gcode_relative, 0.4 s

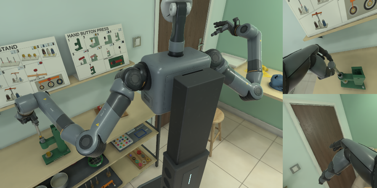R 315 -502 637, 78 46 -42, 59 -75 29, 96, tips 17 -13 122, 29 106 123, 6 107 125, -18 107 121. L 343 657 298, 13 -16 -98, -78 -63 0, 11, tips 15 -27 123, 25 -65 124, 6 -45 63, -14 -43 56. Base. Camera -571 483 946, 75 -38 -54, -46 -89 -1

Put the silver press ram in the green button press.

T2 G91 G1 X0.1 Y-1.0 Z-10.0 A-0.5 B0.4 C0.0 S0.0
